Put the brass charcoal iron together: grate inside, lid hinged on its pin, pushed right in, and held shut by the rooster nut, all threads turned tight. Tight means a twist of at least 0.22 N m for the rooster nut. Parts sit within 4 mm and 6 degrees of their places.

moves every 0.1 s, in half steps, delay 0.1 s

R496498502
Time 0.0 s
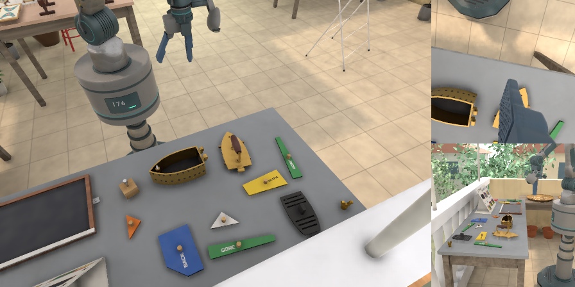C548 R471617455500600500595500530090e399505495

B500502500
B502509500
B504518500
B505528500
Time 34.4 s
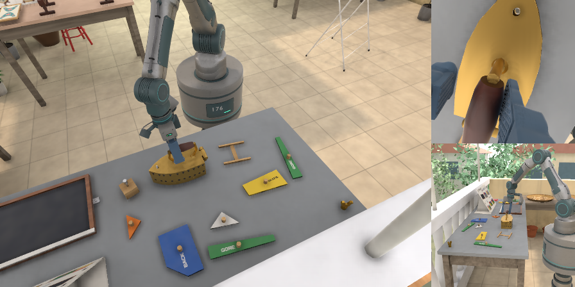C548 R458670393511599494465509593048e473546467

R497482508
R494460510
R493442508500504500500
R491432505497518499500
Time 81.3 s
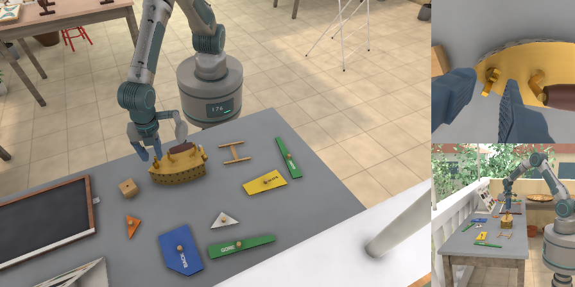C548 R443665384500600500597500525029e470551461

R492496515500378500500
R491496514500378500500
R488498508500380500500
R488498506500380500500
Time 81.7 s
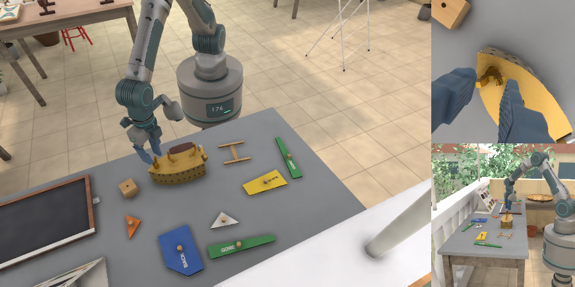C548 R442665386501600500543500590029e469550462

R486498503500378500500
R487498500500378500500
R487500497500378500500
R489502497498384501500
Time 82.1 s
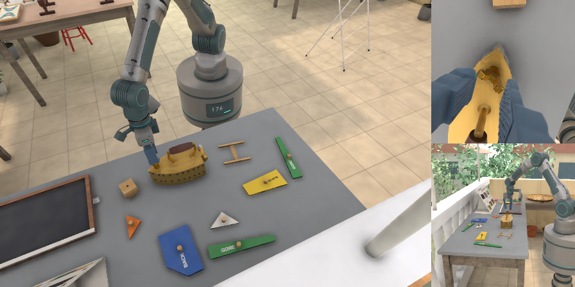C548 R439665386501600500460500592029e467550462

R494512497498410501500
R496524497500442500500
R501534497500472500500
R505534497498492501494
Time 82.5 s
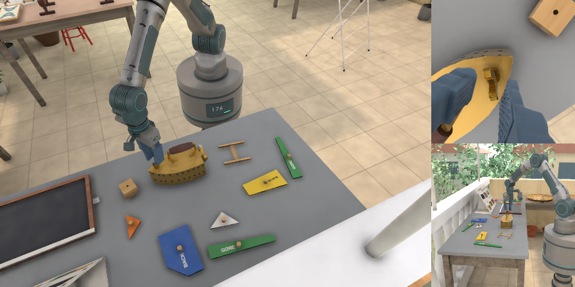C548 R437669385501600501416500555029e466552460

R512522496498510501500
R516510496500528500500
R512504496500556500500
R509500500500582500477
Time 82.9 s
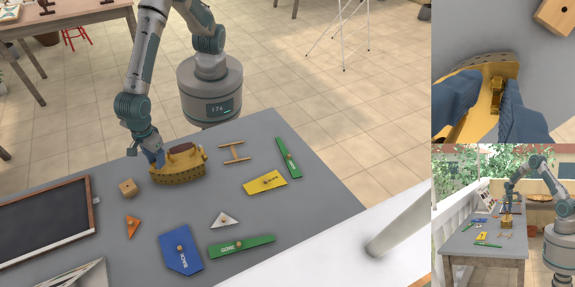C548 R439674384501600500423500564023e466555457

R506496503501602502500
R506496503501614502500
R505496504500618500500
R505496504498620501500
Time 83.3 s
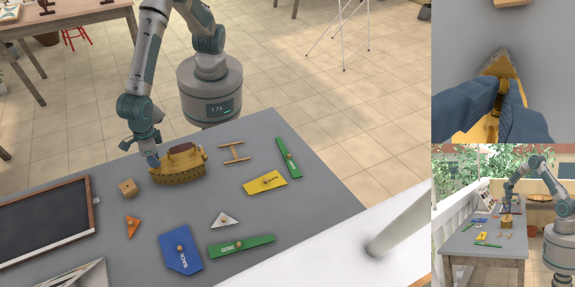C548 R440674384500600501486500599007e467555457

R505496504500620500500
R505496502500620500500
R505496502500618500500
R505496502500618500500
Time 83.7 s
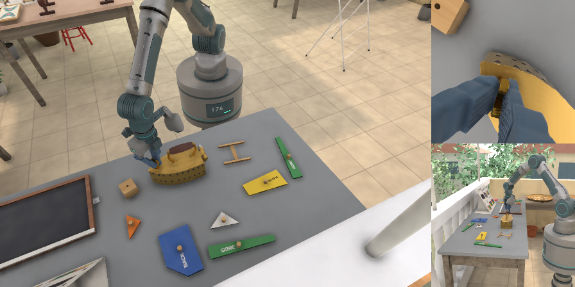C548 R441674383501600500566500576007e467555457

R504496503501620502500
R503496501501620502500
R503496501500620500500
R503496501502620499500
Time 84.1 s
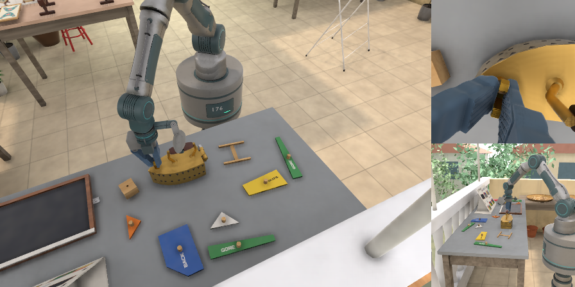C548 R441674383500600499600500501007e467555457

R501496502502620499500
R501496502503618501500
R501496502503618501500
R499496503502620499500
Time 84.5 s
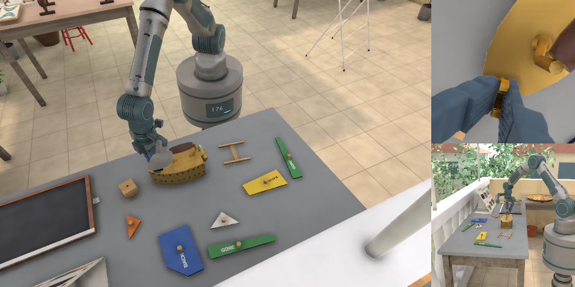C548 R440674382500600500567500426007e467555456

R499496503502620499500
R500496504502620499500
R500496504502620499500
R500496504502620499500
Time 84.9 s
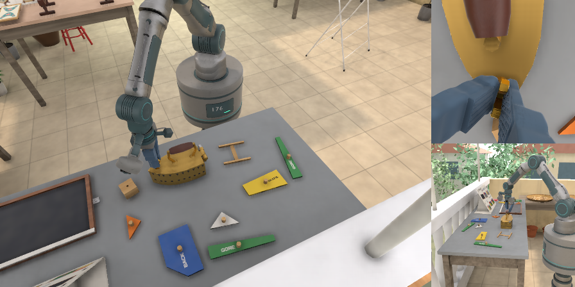C548 R440674382500600499488499401007e467556456

R500496504502620499500
R501496506502620499500
R501496506502618499500
R501496506502616499516
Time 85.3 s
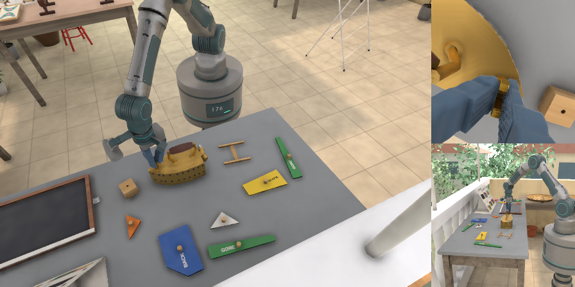C548 R439674383500600500417500444007e466555456

R501496506502606499500
R501496506502588499500
R503496505500552500500
R502496504500520500500
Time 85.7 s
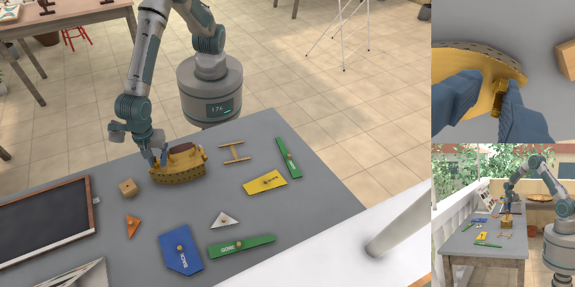C548 R439674383500600500400500509023e466555457

hold
hold
hold
hold
R495482503500486500500
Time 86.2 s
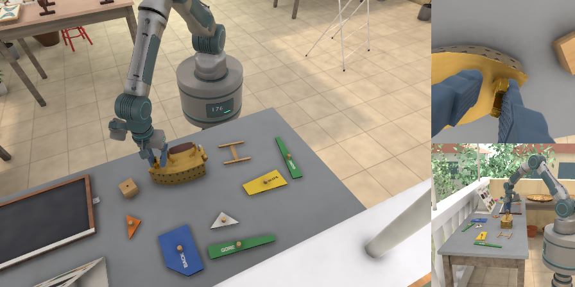C548 R439674383500600500401500513023e466555457

R488468502500468500506
R487458497500442500500
R494460492500418500500
R501470488500396500500
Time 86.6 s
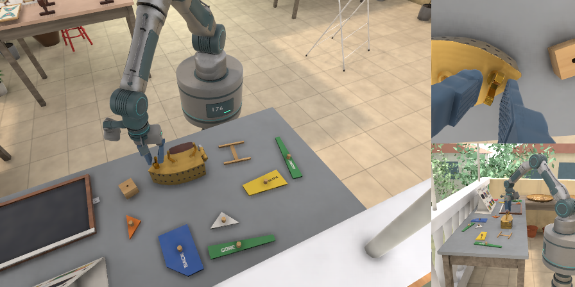C548 R437669383500600500400500491024e466554458

R506480490500384500500
R512492492500380500500
R514496493499378498500
R514498497499378498500
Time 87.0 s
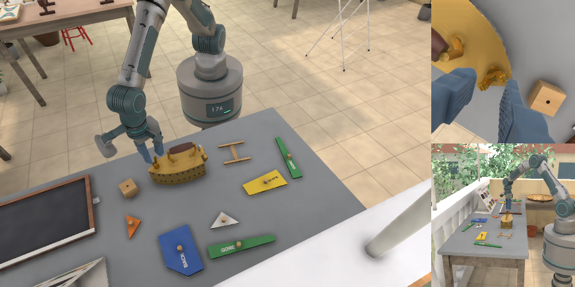C548 R438665380500600500436500423029e467554458

R514496502499378498500
R515496503499378498500
R516496505499378498500
R515498508499378498500
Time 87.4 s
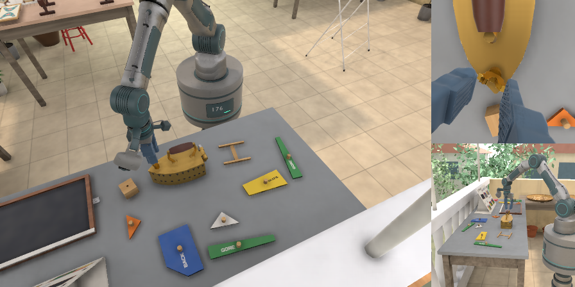C548 R441665380500600501518501402029e468554458

R513496511497378499500
R510496515499378498500
R509496518500378500500
R505498518500378500500
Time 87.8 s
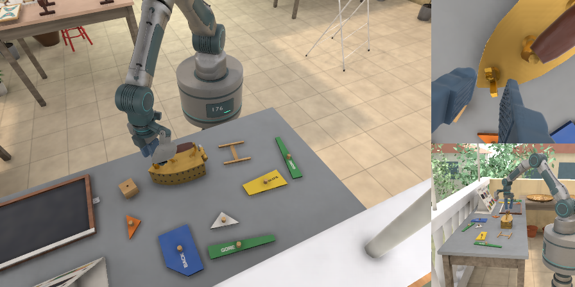C548 R443665381500600500587500450029e469552459

R502498517499378498500
R498496517499378498500
R495496516500378500500
R492496515500378500500
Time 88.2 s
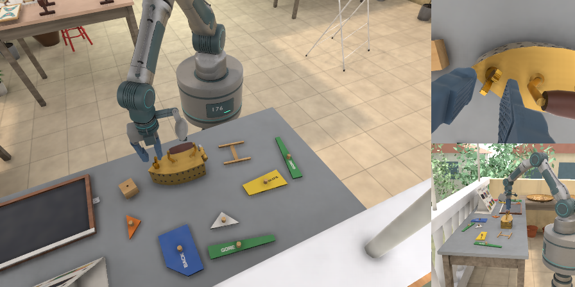C548 R443665384501600499594500534029e469550461

R490498512500378500500
R487498509500378500500
R486498507500378500500
R486498503500378500500
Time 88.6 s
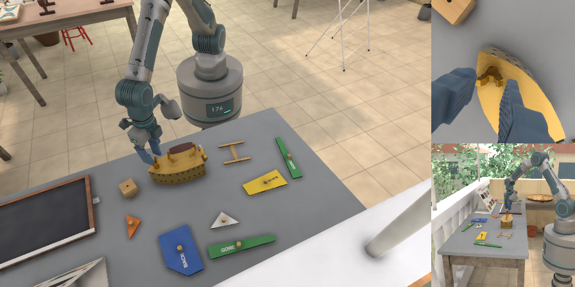C548 R441665387501600499534500594029e468550462

R487498500500378500500
R487498497500378500500
R488502495500382500500
R493514495498408501500
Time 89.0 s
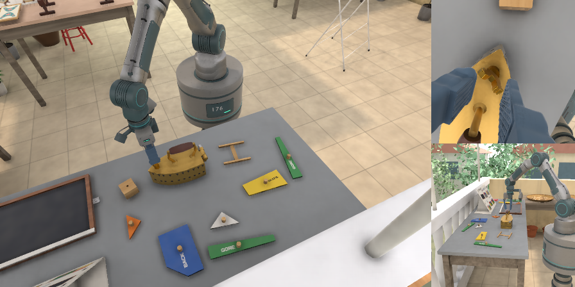C548 R438665386501600500450500587029e467551462

R496526497498442501500
R502532499498472501500
R506532499501492502494
R512522496501510502500
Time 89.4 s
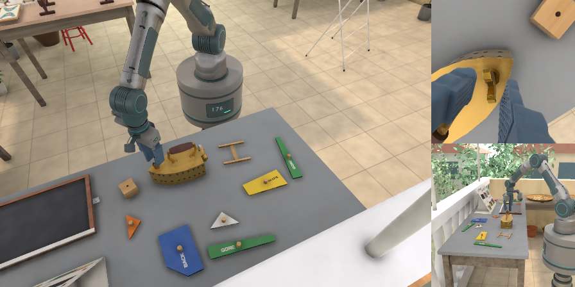C548 R437670385501600500416501554029e466553459

R516512496500528500500
R512502498498556501500
R507500501498582501477
R505498502500602500500
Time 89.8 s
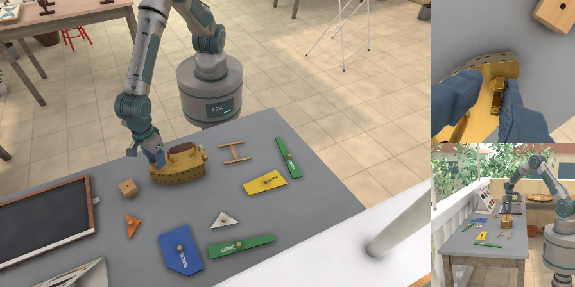C548 R439674384500600500428500569023e466555457

R505496502500614500500
R505496504500618500500
R505496504500620500500
R504496503500620500500
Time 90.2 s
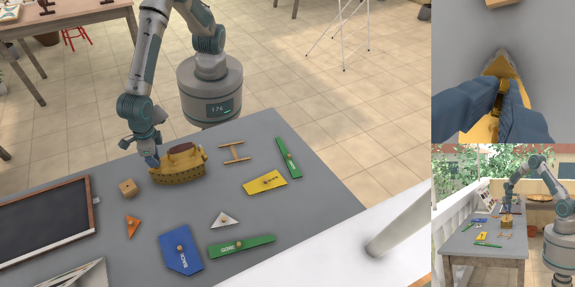C548 R440674384500600500496500600007e467555457

R504496503501620502500
R504496503501618502500
R504496503501618502500
R503496501501620502500
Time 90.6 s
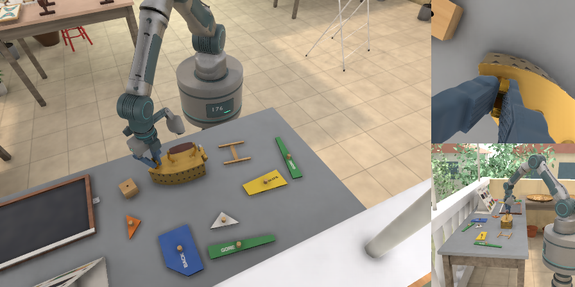C548 R441674383501600500573499569007e467555457

R503496501501620502500
R503496501501620502500
R501496502503618501500
R501496502503620501500
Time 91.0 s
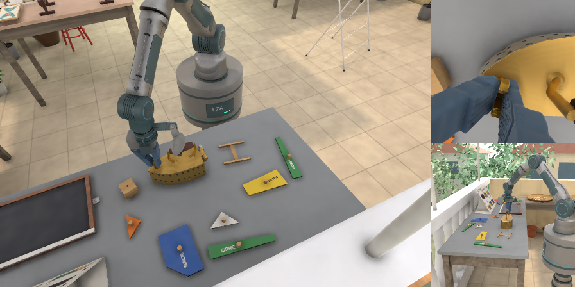C548 R441674383500600499600500490007e467555457

R501496502503620501500
R501496502502620499500
R499496503502618499500
R499496503502618499500
